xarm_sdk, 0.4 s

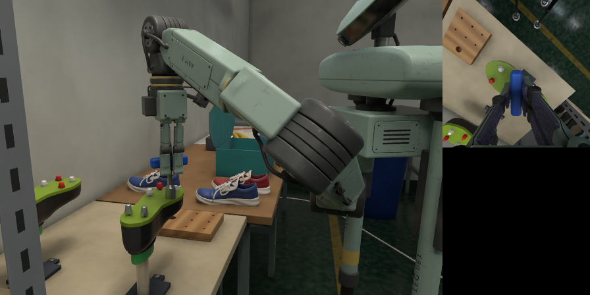R 589 8 246, 0 0 -100, -31 95 0, 16. Camera 568 680 420, -12 -97 -21, -99 12 0
arm.set_servo_cartesian([589.3, 8.2, 246.1, 179.9, 0.0, -162.1])
arm.set_gripper_position(116)

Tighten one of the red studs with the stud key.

arm.set_servo_cartesian([589.2, 7.9, 246.1, 179.9, 0.1, -174.6])
arm.set_gripper_position(2)
